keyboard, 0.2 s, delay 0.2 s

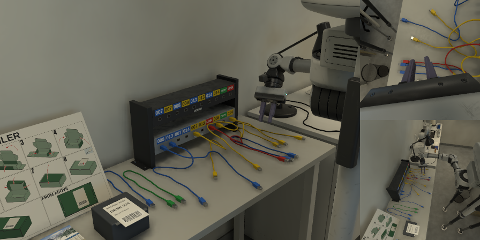R 302 555 1342, -28 82 -50, -87 0 49, 24. Camera 1457, -1 38 93, 100 3 0

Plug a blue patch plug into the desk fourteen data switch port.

> d13 f6 s12 q14
